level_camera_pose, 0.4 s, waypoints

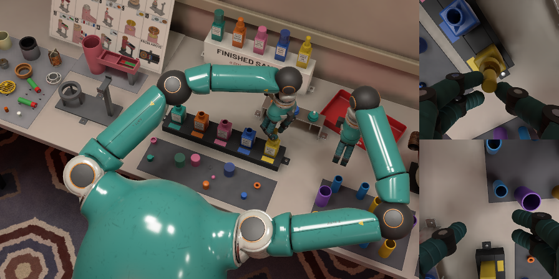R 400 1341 846, -1 100 -1, -40 -1 -91, 47, tips 0 -33 145, 12 31 147, -12 31 147. L 222 1375 935, -1 100 -1, 86 2 51, 10, tips 0 14 145, 12 -14 146, -12 -12 146. Base. Camera 1520, 1 84 55, 100 -2 0
R600835462499600499460499409047t500500500i500500500m500500500 L555844484499600499586502551010t500500500i500500500m500500500 B500500500

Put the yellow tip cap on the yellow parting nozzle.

R600835462499600499460499409048i500501500m500501500 L555846484499600499586501551007t500498499i500502499
